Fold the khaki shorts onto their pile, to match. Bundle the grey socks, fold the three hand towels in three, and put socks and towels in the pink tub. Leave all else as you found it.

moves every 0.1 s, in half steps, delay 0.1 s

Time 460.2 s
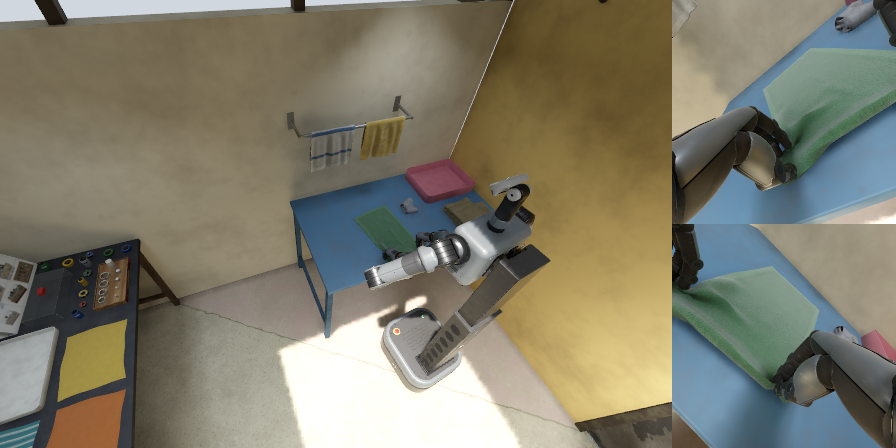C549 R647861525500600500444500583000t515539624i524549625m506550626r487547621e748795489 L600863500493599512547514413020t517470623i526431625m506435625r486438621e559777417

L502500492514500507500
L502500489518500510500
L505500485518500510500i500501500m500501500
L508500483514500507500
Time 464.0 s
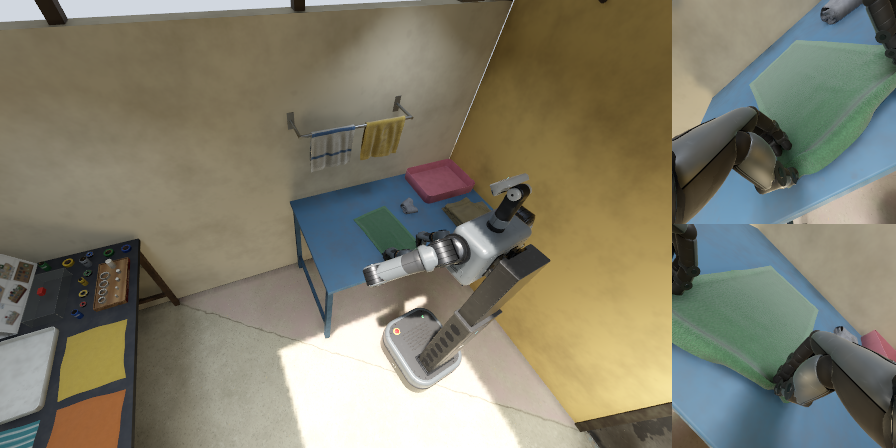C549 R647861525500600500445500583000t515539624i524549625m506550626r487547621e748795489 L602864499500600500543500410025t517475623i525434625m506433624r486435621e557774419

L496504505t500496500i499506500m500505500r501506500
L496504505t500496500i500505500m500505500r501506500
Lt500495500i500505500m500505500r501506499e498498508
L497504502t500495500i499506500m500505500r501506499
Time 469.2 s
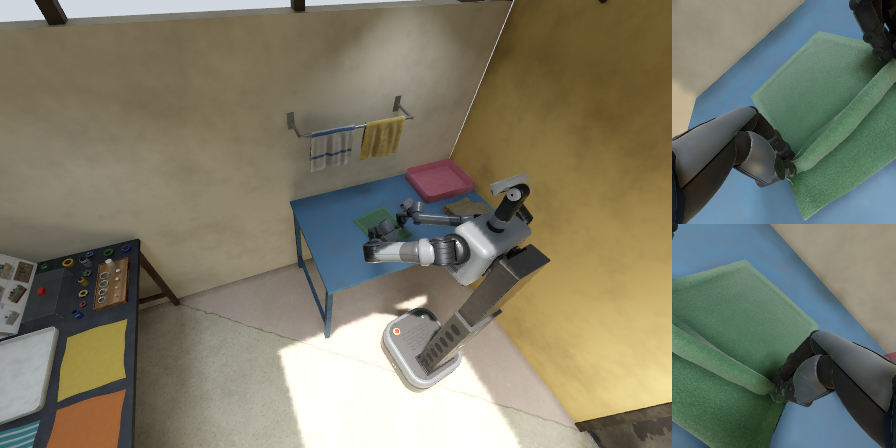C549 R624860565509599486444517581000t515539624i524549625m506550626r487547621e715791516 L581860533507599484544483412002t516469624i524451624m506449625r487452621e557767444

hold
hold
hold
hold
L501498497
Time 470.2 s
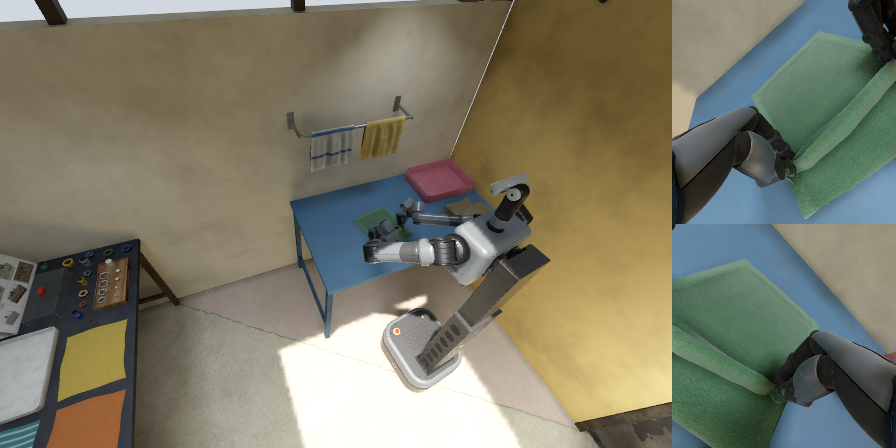C549 R623860565510598486444518581000t515539624i524549625m506550626r487547621e714791516 L581860533507599485544483412002t516469624i524451624m506449625r487452621e557767444

R498502504508500505500t503508495i500503499m500507498r499515501 L498500501508500505500t502484494i500498499m500493499r499485502
R499500506508500505500t502484500i502519501m500520499r498524501 L498500501508500505500t501508499i502478501m500482500r498476501
R498500504508500505500t501477501i502523501m500523500r498524500 L498498504509500503500t500515499i502475499m500478500r498473501
R498500504508500505500t502474501i502522499m500519500 L498500504509500503500t500520500i502476498m500480499r499485499
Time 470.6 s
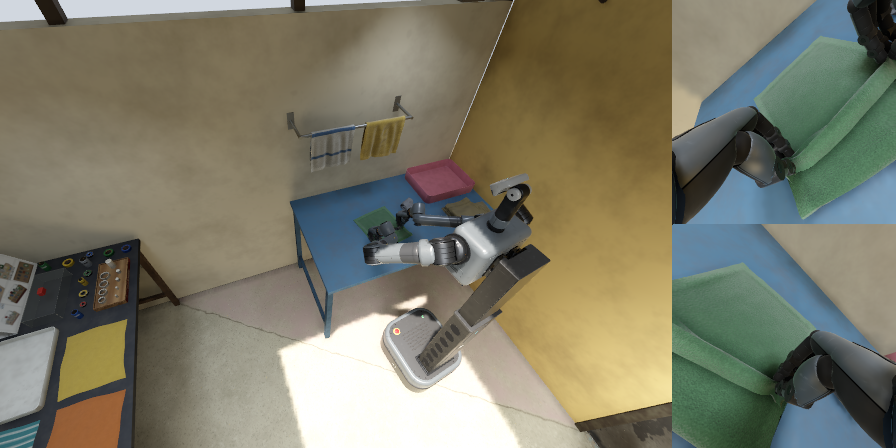C549 R623860566506599491443511582002t516538622i524556625m506558624r486561622e716792515 L581860534504599490544489411007t517466623i524444625m506441625r486439623e557768442

R498500504509500506500t500488500 L499500503508500505500t500512500i501489499m500490499r499494498
R499500503509500506500t500497500i500505500 L499500503508500505500t500504500i500497500m500497500
R499500503506500506500i500501500 L499498503509500503500t500499501i500502501
R498498504506500506500m500499500 L499500503508500502500e499502496
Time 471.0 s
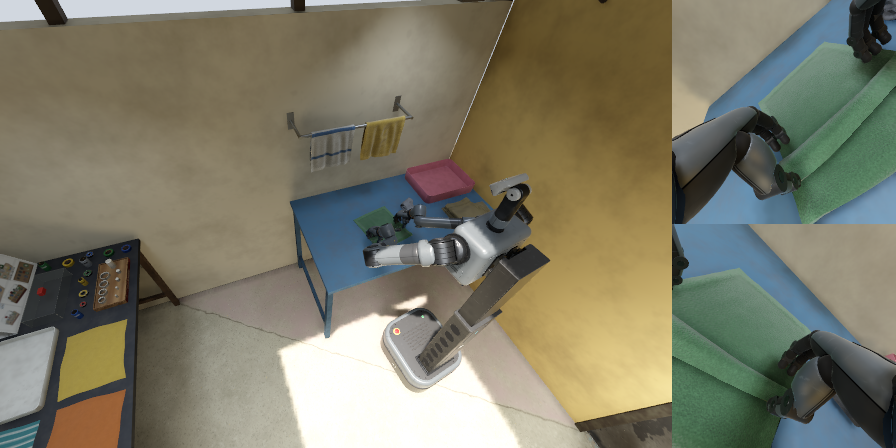C549 R622860567502600497443504582044t517516623i526577624m506576625r485576621e717793513 L580860535501600496545496411044t517484623i526422624m506423624r485424621e558770440

R498498504508500505500t500501500i500499500m500499500 L498500504507500503500t500499500
R499500503508500505500 L496500505508500505500
R499502503508500505500 L498500504509500503500
R498500504509500506500 L499500503509500503500
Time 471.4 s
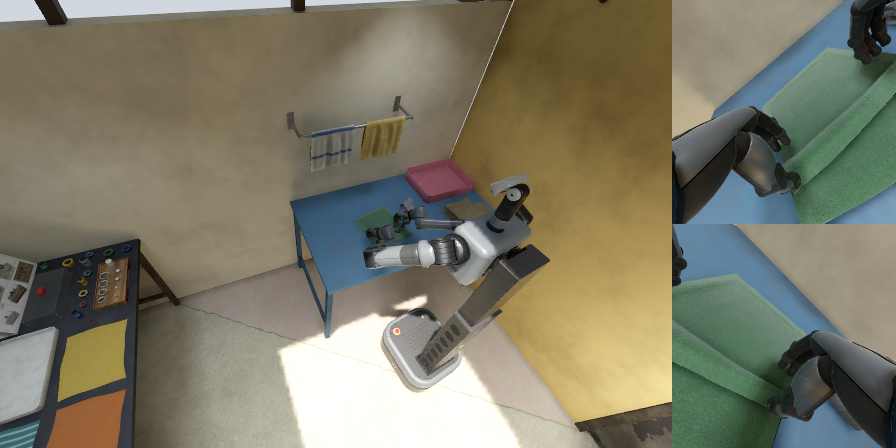C549 R622860568498600502443497582043t517517624i526576625m506576624r485576621e718794512 L579860536499600502545503411042t517482624i526424625m506424625r485424621e558771439

R498500504509500506500 L498500501508500505500
R499500503508500505500 L499500503508500505500
R499500506506500506500 L498500504508500505500
R499500506506500506500 L498500504508500505500
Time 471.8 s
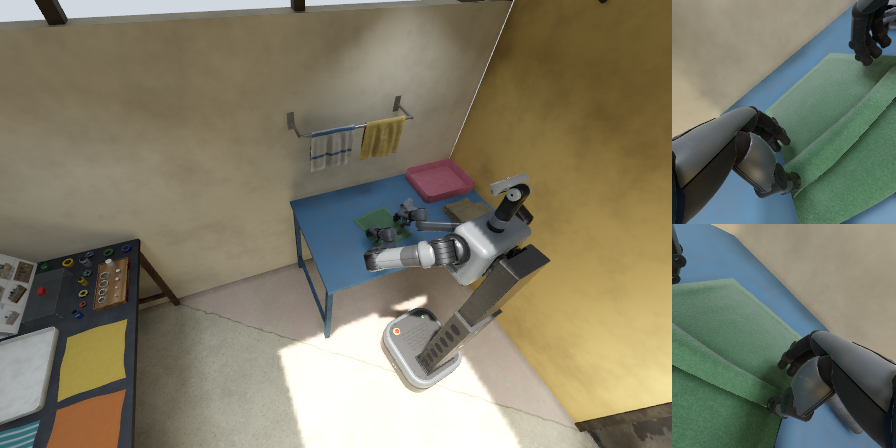C549 R621860569494600508443490582042t517517624i526576625m506576624r485576621e719795510 L579859537495600509544510411042t517483623i526424625m506424625r485424621e559773437

R498500504508500505500 L498500504509500503500
R499500503508500505500 L499500503509500503500
L500500500
hold
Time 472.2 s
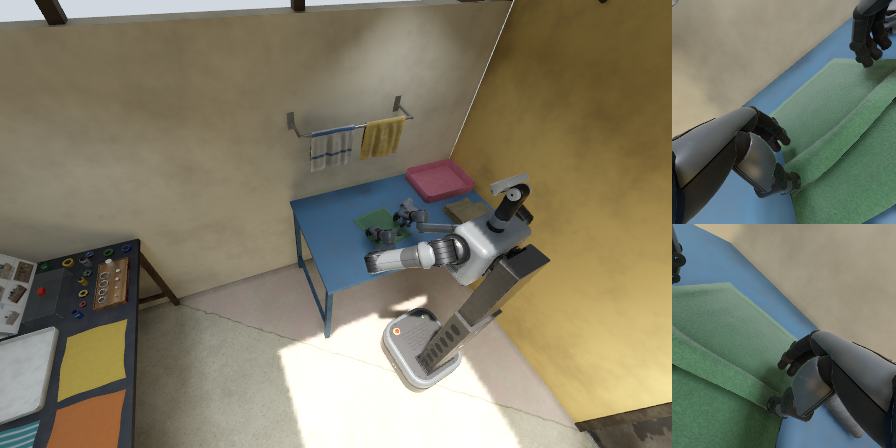C549 R621860570491599513444484581042t517517624i526576625m506576624r485576621e720796508 L578859538492599515544517412042t517483623i526424625m506424625r485424621e560775435

hold
hold
hold
R498502501507502503500 L498502501505500504500
R498504501512502507500 L497502502510500505500
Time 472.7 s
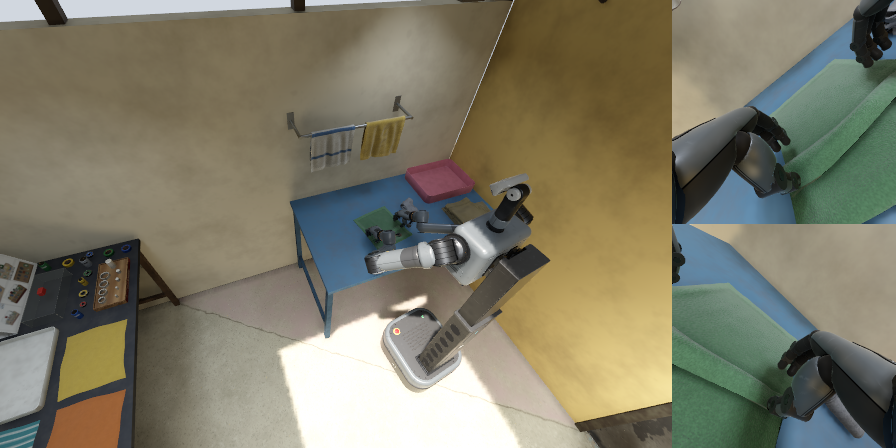C549 R621860571490598514444482581042t517517624i526576625m506576624r485576621e720796508 L578859538492598516544518412042t517483623i526424625m506424625r485424621e560775435

R496504505510500508500 L493502507510500505500
R495504510509500506500 L489502512509500503500
R491504515505500504500 L489502519507500503500
R489502517 L486502523
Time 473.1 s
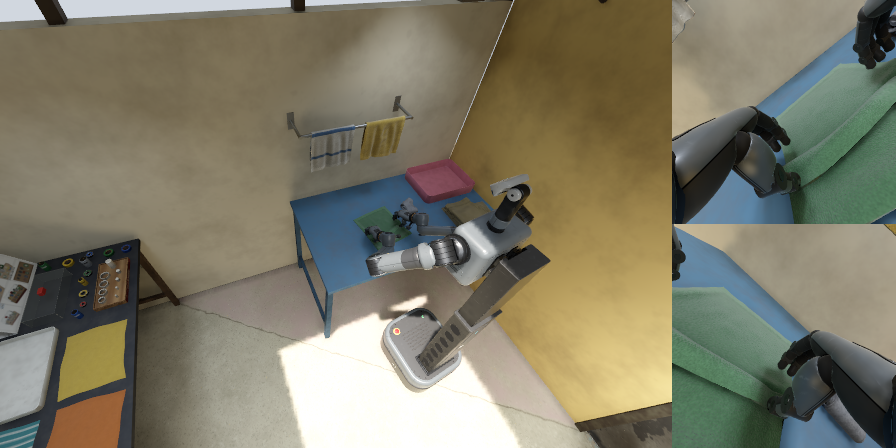C549 R620860572485597521445474580042t517517624i526576625m506576624r485576621e719797505 L577860540488597523543526414042t517483623i526424625m506424625r485424621e562778434

R490502518501500502500t500501500 L486500526e503496519
R490502518 L486500523503500501500e503496519
R490502518503500501500 L488502522
R490502518 L486502523
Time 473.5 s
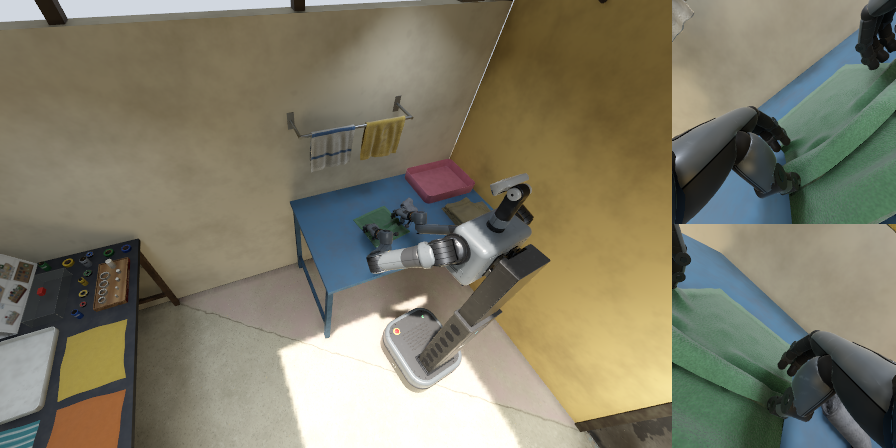C549 R617860576484596522445473579042t517517624i526576625m506576624r485576621e716797507 L574860545488596525543528414042t517483623i526424625m506424625r485424621e563778438

R489502519501500502500 L486500523501500502500
R490502521501500502500 L486500523
R491502520 L486500523
R490500518503500501500 L486500523503500501500
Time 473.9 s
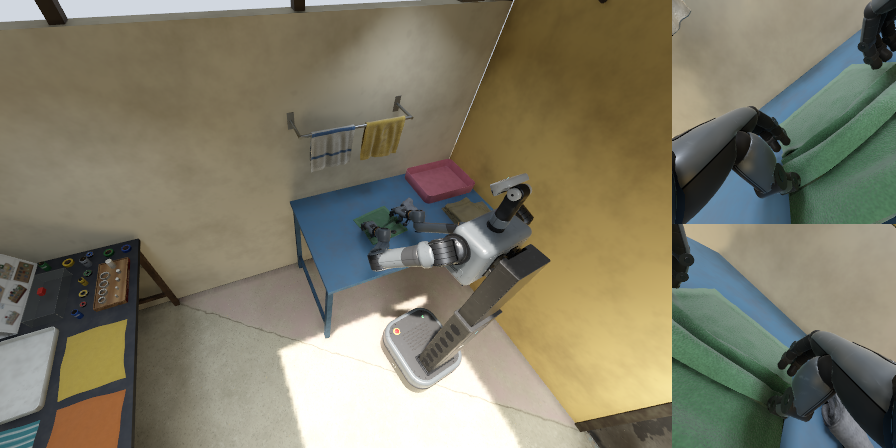C549 R615860580484596523445472579042t517517624i526576625m506576624r485576621e712796508 L571860550487596525543528414042t517483623i526424625m506424625r485424621e564778441

R491494515504500502500e492496510 L489492519t500499501
R493486512 L493486514503500501500
R495480510504500502500 L493480512504500502500
R494476509505500504500 L495476510504500502500
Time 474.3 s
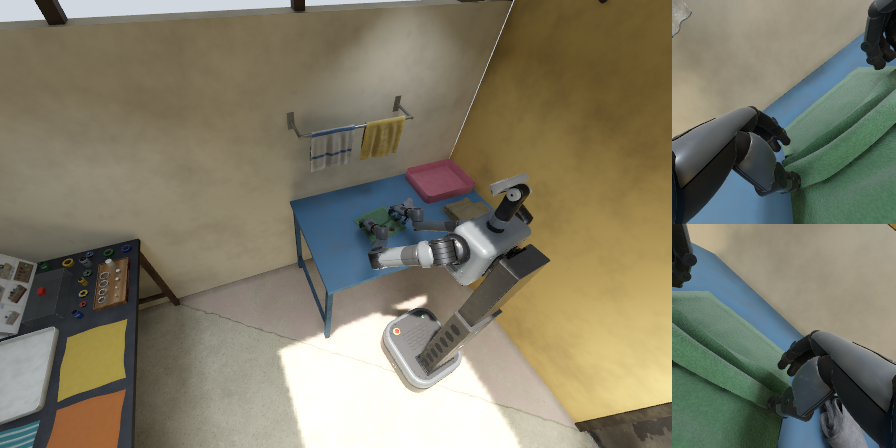C549 R613858583483595525446470579042t517518624i526576625m506576624r485576621e710795510 L568858554486595527543530415042t517482624i526424625m506424625r485424621e565778443

R495474508 L497474509504500502500t500500499
R495474508504500502500 L495476508504500502500
R497480507504500502500 L494480506504500502500e492488503
R499488506 L496486505
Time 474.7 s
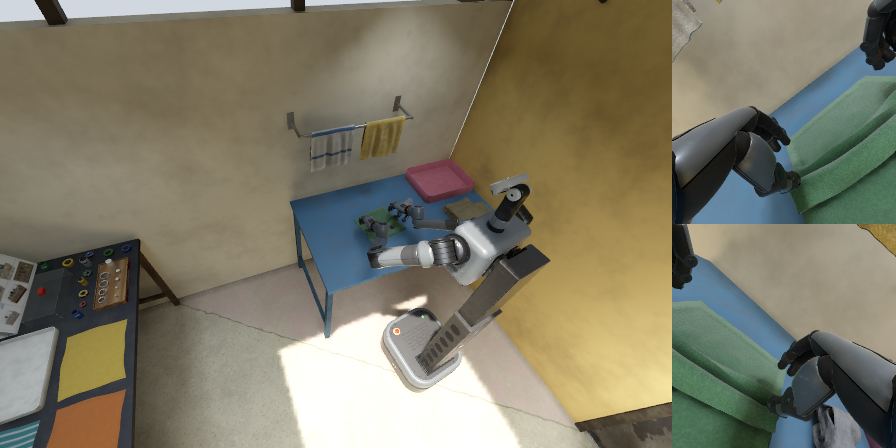C549 R612853585481594527447467578042t517518624i526576625m506576624r485576621e711794511 L567853556485594530542533416041t517482624i526424625m506424625r485424621e564777443

hold
hold
hold
R505498490499500498500t500505500i500495500m500495500r500495500 L506500491499500498500t500495500i500505500m500505500r500504500
R510500479496500498500t501509498i500494499m500497499 L510500482496500498500t501491499i500505499m500503499r500505500
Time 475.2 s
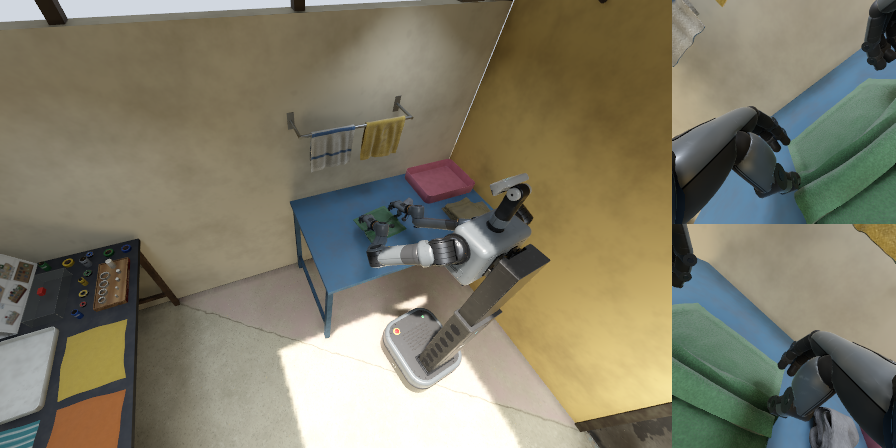C549 R612852585481594528447466578042t517518624i526576625m506576624r485576621e711794511 L567851557484594530542534416041t517482623i526424625m506424625r485424621e563775444

R517502467492500495500t500502500i500498500m500498500r500498500 L513500472493500497500t500499500i500502500m500502500r500501500
R522500460491500494500t500505499i500496499m500498499r500499500 L518500465490500495500t500496500i500503500m500502500r500502500
R522502457491500494500t501515497i499491498m500495499 L519502464490500495500t501485497i499509498m500505499
R519502456491500494500t500501500i500499500m500500501e529500498 L518504465490500495500t500498500i500501500m500501500
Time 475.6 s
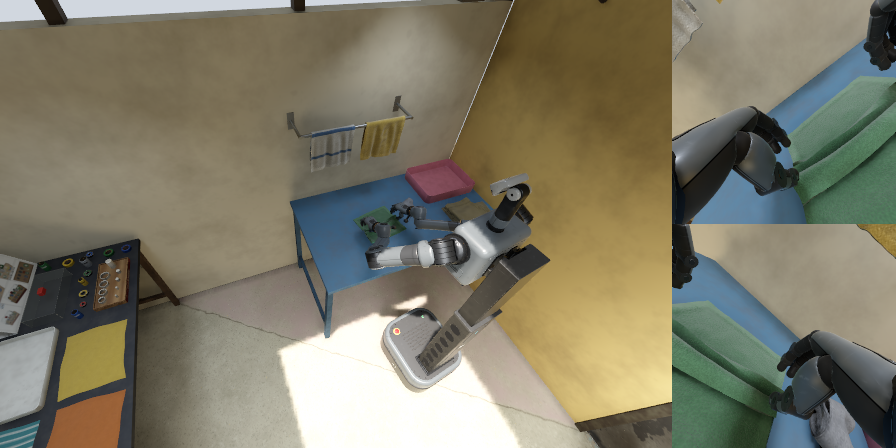C549 R616852579484596523446471579032t517523623i526571624m506572624r485572621e716795510 L570852551487596526543529414033t517478623i526428625m506427624r485427621e561774440

R520504458490500492500t499495501i500503501m500500501e528500499 L517504467490500495500t500504501m500500501
R519506459488500493500e523502495 L517506467490500495500m500499501
R519508459488500493500 L517508467488500496500
R517508460490500492500 L516510466488500496500
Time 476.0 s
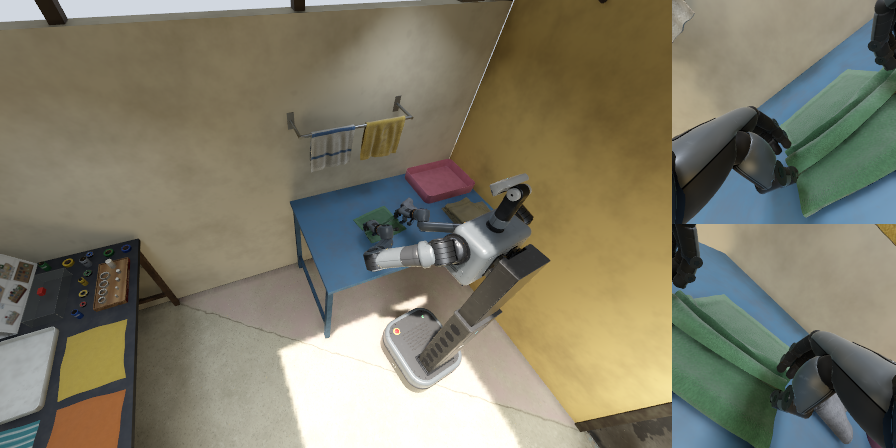C549 R620853569488598516445480581030t517524623i526570625m506571625r485572621e722795509 L574853543491598518544520412030t517476624i526430624m506429625r485429621e558772437

R519516459490498492500t500499500 L517514467488500493500e491490494
R516524463488500493500 L514522470488500493500
R509532477491500494500 L508530483491500497500
R502536492495500496500 L503538493493500497500
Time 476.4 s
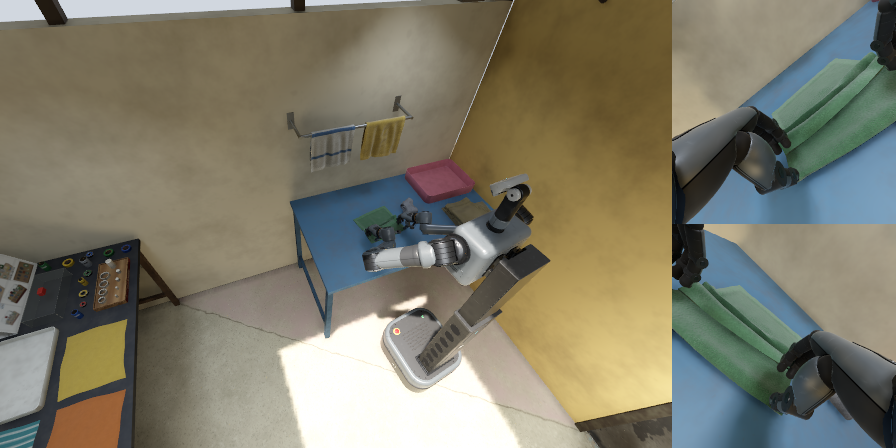C549 R625856561494599509444489582032t516523623i526571625m506571625r485572621e726796506 L578856536495599509545511411031t517477624i526430625m506429625r485429621e557771436

R500536500 L500536500
R500528500497500499500 L498530501
R502516499 L500516500
R502508499m500501500
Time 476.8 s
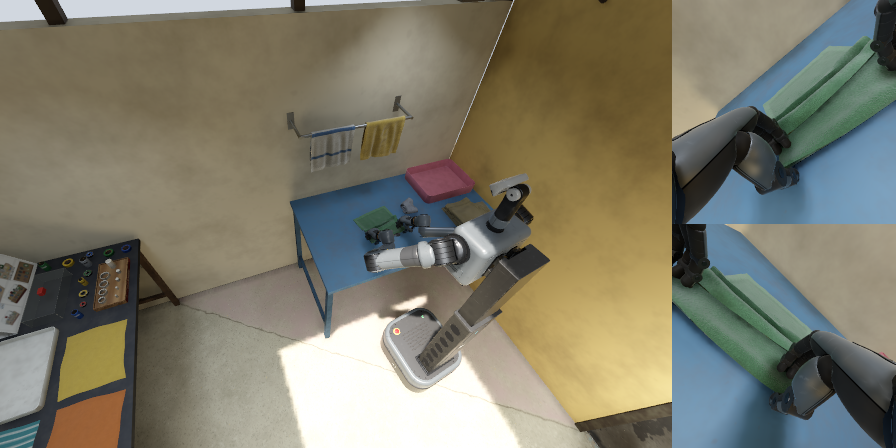C549 R625863559496600506443493582032t516523623i526570625m506570624r485572621e723797505 L578864535496600506545507411031t517477624i526430625m506429625r485429621e559774437

hold
hold
Rt500502500i500498500m500498501r500496500 Lt500495500i500502500m500503500r500502500
Rt500504500i500496500m500497501r501494500 Lt500493500i500505500m500505500r500504500
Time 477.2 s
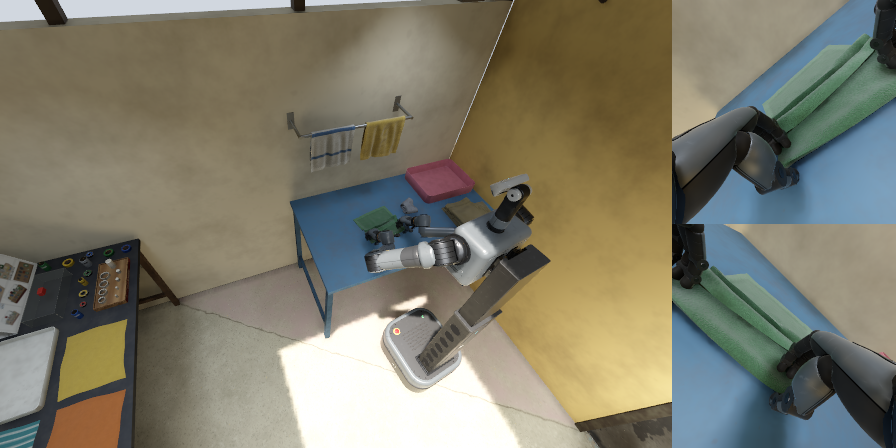C549 R625863559495600506443492582032t516523623i526570624m506571624r485572621e723797505 L578864535496600507545508411031t517477624i526429625m506429625r485429621e560774437

R501508497m500496500 Lm500505500r500504500
R501508497t500504500i500495500m500495500r501494499 Lt500495500i500505500m500505500r500504500
R503508498t500503500i500495500m500495500r501494499 Lt500495500i500505500m500505500r500504500
Rt500503500i500495500r501494500 Li500505500m500505500r500504500
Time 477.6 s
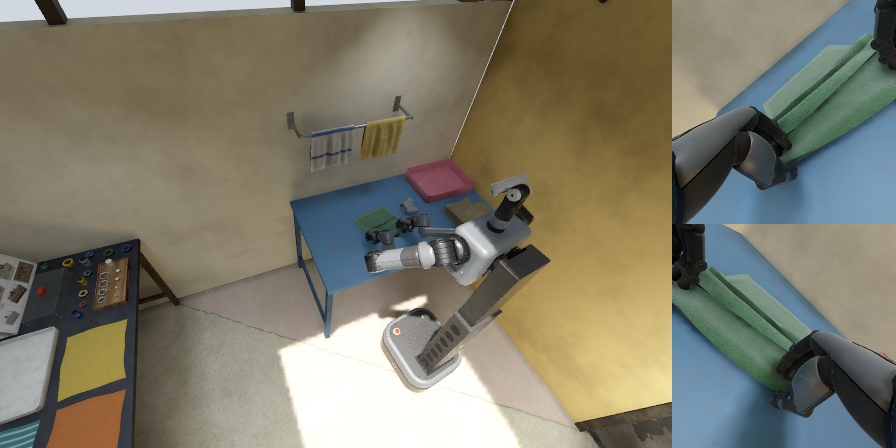C549 R624863559495600506443492582025t516526623i525568625m506567624r486566621e723797505 L578864535496600507545508411020t517470624i525433625m506434625r486433621e560774437

Rt500503500i499494500m500496500r500495500 Lt500495500i499505500m500505500r500504500
Rt500503500i499494499m500496500r500495500 Lt500495500i499506500m500505500r500504500
Rt500504500i499493499m500496500r500494500 L500504500t500494500i499506500m500505500r500504500
Rt500504500i499493499m500496500 Lt500493499i499507499m500506499r500504500
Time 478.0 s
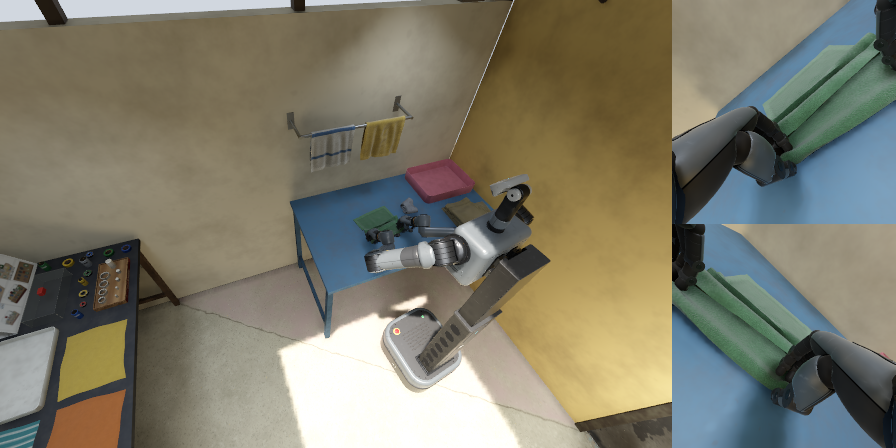C549 R624863559495600506443492582017t517529623i525563625m506562624r486559621e723797505 L578864535496600507545508411012t517467624i525437625m506439625r486438621e560774437

Rt500504500m500496500r500494500 Lt500497499i500504499m500506499r500504500
Rt500505500i500499500m500496501r501494500 Lm500507499r500504500
Rt500505500m500496501r501494500 Lt500486496i499508497m500503498r501507500
Rt500506500m500496501r500495499 Lt503471489i499516494m500506496
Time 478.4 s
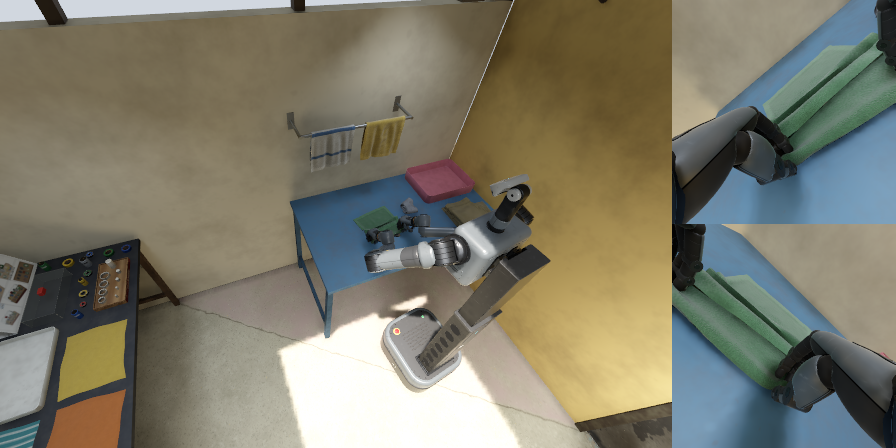C549 R624863559495600506443492582011t517532624i525560625m506558624r487553622e723797505 L578864535496600507545508411010t517468625i525440625m506442625r487443621e560774437

Rt500507500m500499500 Lt505459479i498523490m500510494
Rt501510497i500495498m500497498r500502499 Lt505460478i498522490m500511495r500501500
Rt502526490i499485495m500491496r500502500
Rt505538481i498477491m500486494r500501500
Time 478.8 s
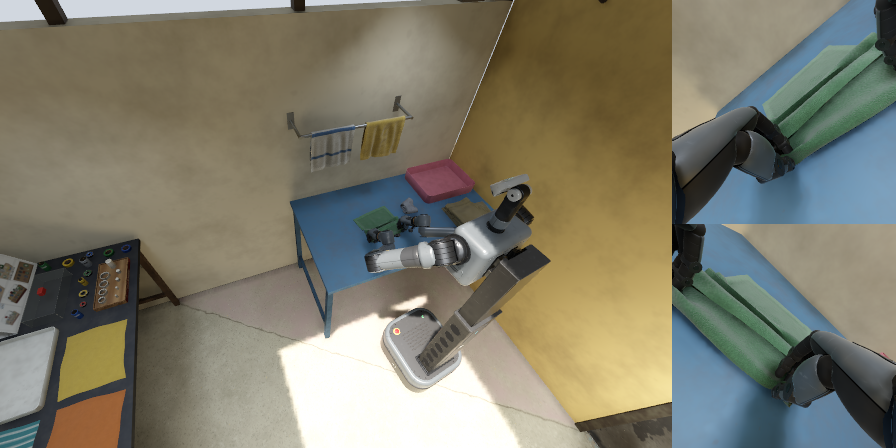C549 R624863559495600506443492582008t517534625i525560625m506558625r487549621e723797505 L578864535496600507545508411001t518461623i524444624m506443623r487449621e560775437

Rt505540478i498477490m500485494
Rm500485493 Li498523489
Lr500501500
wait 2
Rm500485493
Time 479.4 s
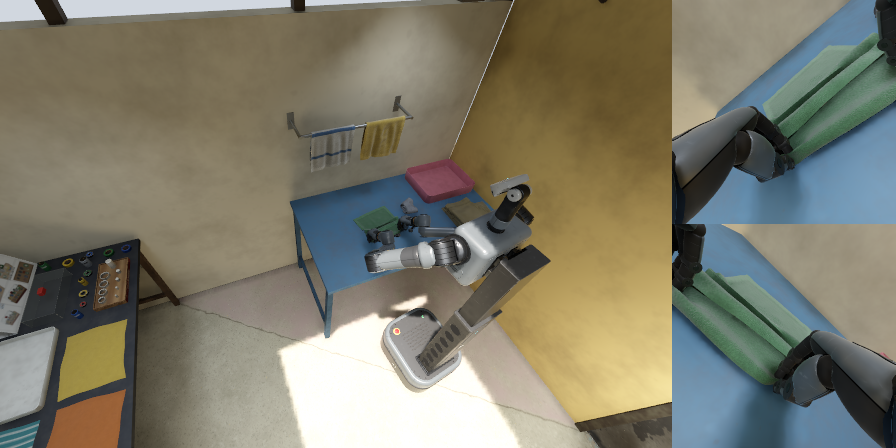C549 R624863559495600506443492582001t518540623i524557624m506557625r487550621e723797505 L578864535496600507545508411000t518460623i524443624m506443624r487449621e560774437

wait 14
R506508498 L501500497
R508502495 L505496492
R511496488 L507490486
R515490483 L509484480
R514486481502500499500 L512482478m500511495e488486489
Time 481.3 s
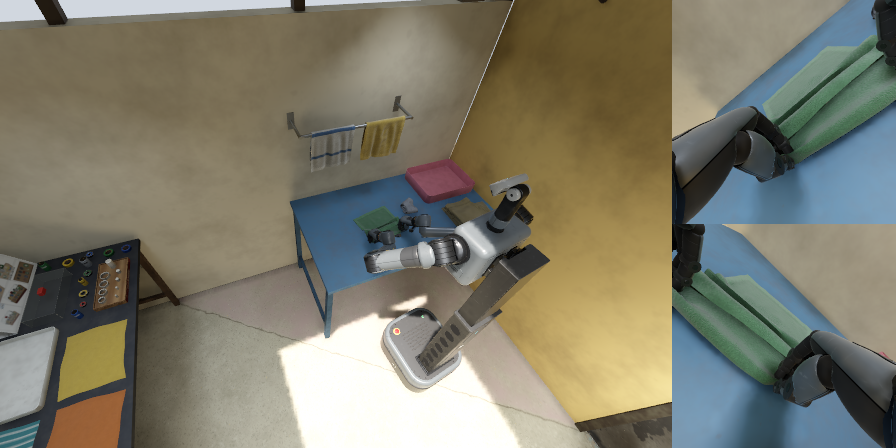C549 R625862558495600505443493582000t518540623i524557624m506557625r487550621e725797504 L579863533497600507545507411000t518460623i524443624m506443624r487449621e559774435

R512486482i498478489 L514484477
R512486485501500502500 L512486478501500502500
R510486486501500502500e521496496 L512488478
R509486485503500501500e518496495 L514488477503500501500
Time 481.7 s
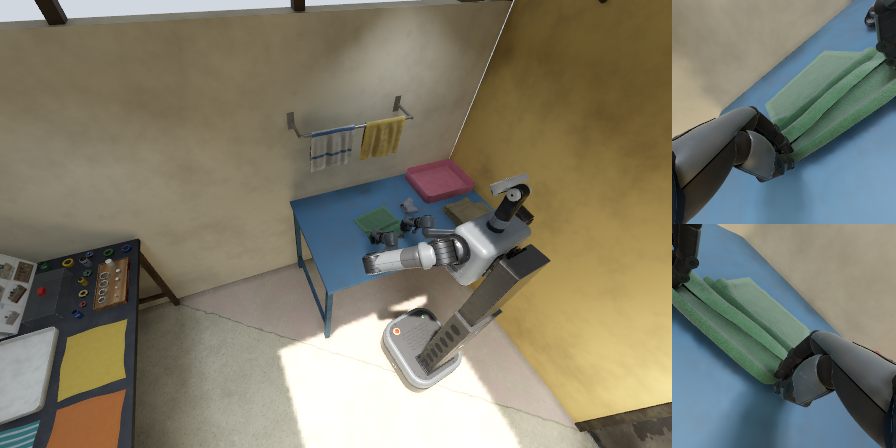C549 R628859554495600506444492582000t518540623i524557624m506557625r487550621e729797502 L582859528496600507545508411000t518460623i524443625m506443624r487449621e557772432

R509488485503500501500 L514488477503500501500
R508490487501500502500 L511490481
R506494491501500502500t505537479 L508494487501500502500
L504498495
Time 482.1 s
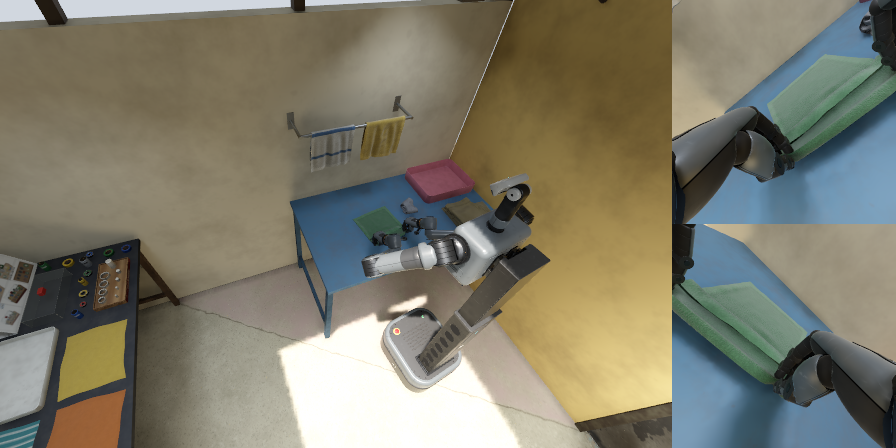C549 R630856551494600508444490582000t518540623i524557624m506557625r487550621e733797501 L585856524495600509545510411000t518460623i524443625m506443624r487449621e556771428

R503500501
Rr500499500 L500500500
hold
L499498498
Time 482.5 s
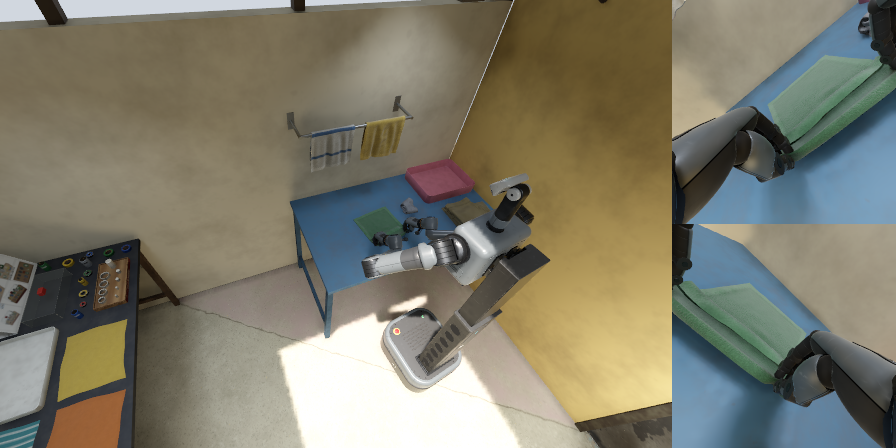C549 R631856550494599508444490582000t518540623i524557624m506557625r487550621e733797500 L585856523495599509545511411000t518460623i524443625m506443624r487449621e556771427

R500490500 L500490500
R500478500 L500478500
R500466500 L498466501
R500456500 L498456504
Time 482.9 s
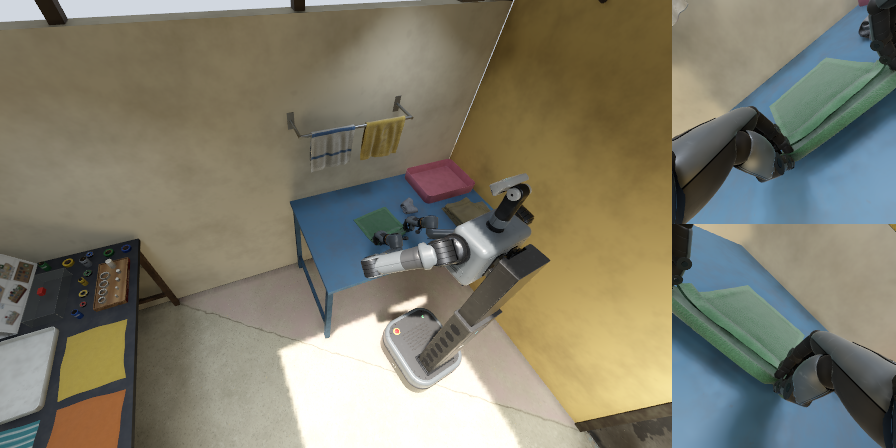C549 R631853550494599508444490582000t518540623i524557624m506557625r487549621e734797501 L585853523495599509545511411000t518460623i524443625m506443624r487449621e555770427

R498452501 L497452507e485472503
R498452504 L495452508e483470504
R497450507 L495450508
R495448508 L494450509
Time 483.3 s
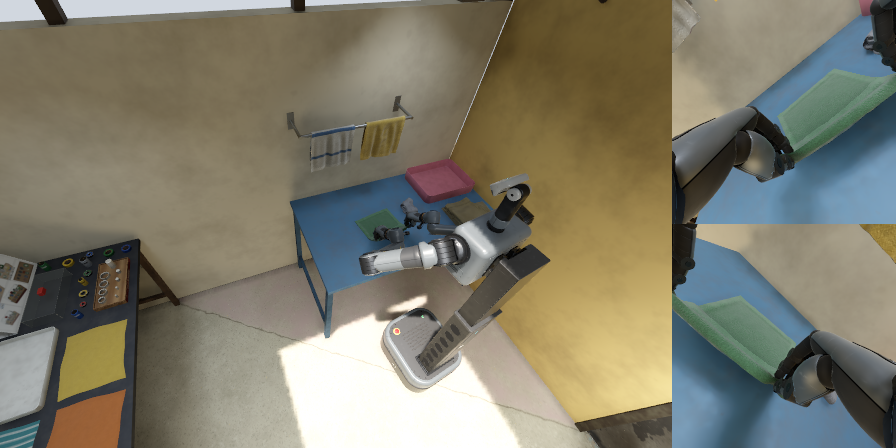C549 R630842551493599508444490582000t518540623i524557624m506557625r487549621e735795503 L584842524495599509545511411000t518460623i524443625m506443624r487449621e552765427

R494448509e496488524 L493448512
R492450513 L493450514
R489458517 L492458517
R490468521 L490470518
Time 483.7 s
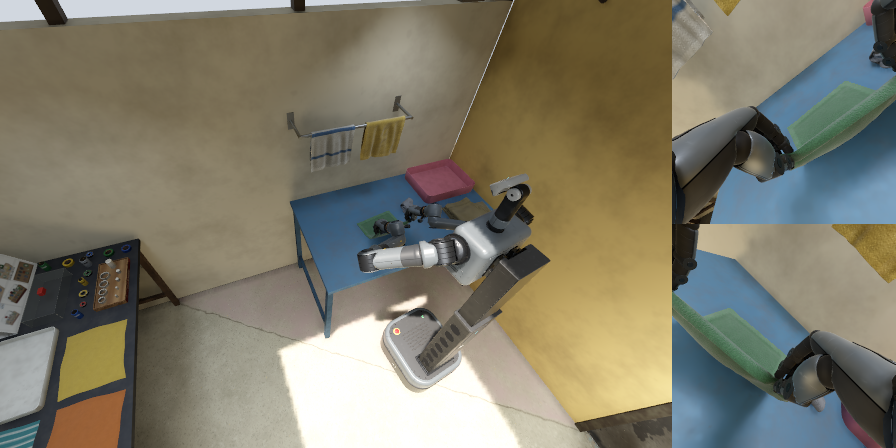C549 R629831554494599508444490582000t518540623i524557624m506557625r487549621e734793507 L583831527495599509545511411000t518460623i524443625m506443624r487449621e550760428

R486478526499500498500 L486478526499502498500
R482484531 L482484531496502498500e498484523
R479488537496500498500 L477490539e500486529
R476492544 L476492544497500499500e501492528
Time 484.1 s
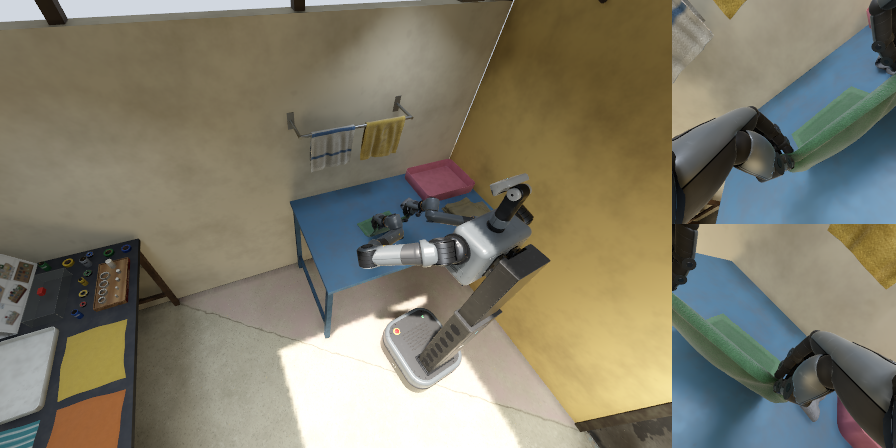C549 R625827560495600507444491582000t518540623i524557624m506557625r487549621e730792511 L580827533496600508544509411000t518460623i524443625m506443624r487449621e549756431

R480496539 L479496537e503496527
R485496529499500498500 L485496529499500498500
R493498514 L493498514
R498498504
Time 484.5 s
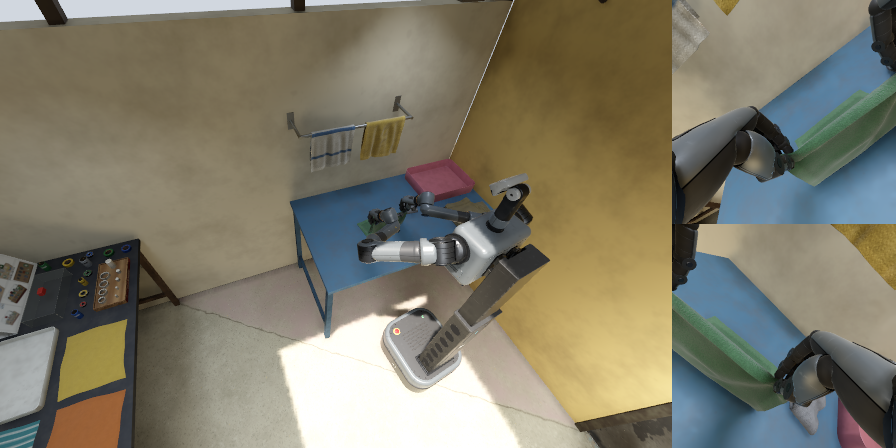C549 R621826567496600505444493582000t518540623i524557624m506557625r487549621e724790516 L575826541497600506544507411000t518460623i524443625m506443624r487449621e549755436

hold
hold
hold
hold
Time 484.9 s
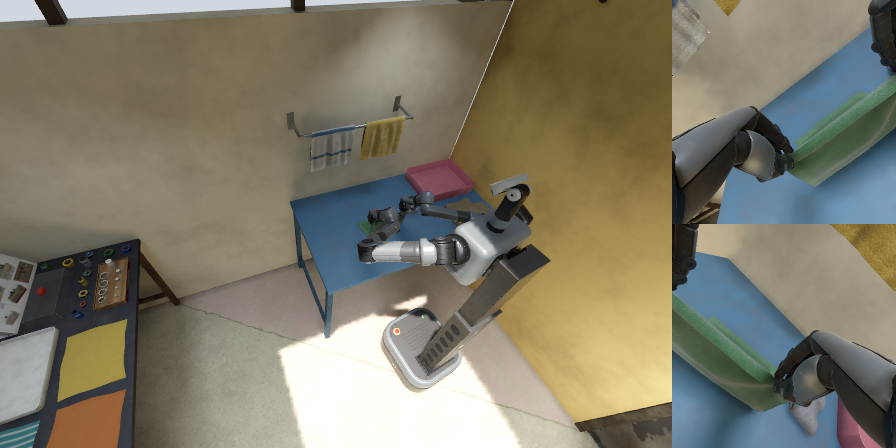C549 R621826567496600506444493582000t518540623i524557624m506557625r487549621e723790517 L576826541497600506544507411000t518460623i524443625m506443624r487449621e549755437

hold
hold
hold
hold
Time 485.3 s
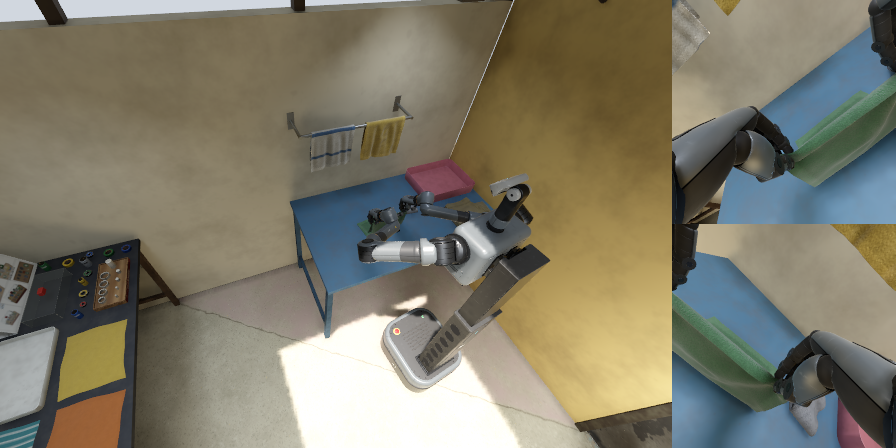C549 R621826567496600506444493582000t518540623i524557624m506557625r487549621e723790517 L575826541497600506544507411000t518460623i524443625m506443624r487449621e549755437

hold
hold
hold
hold
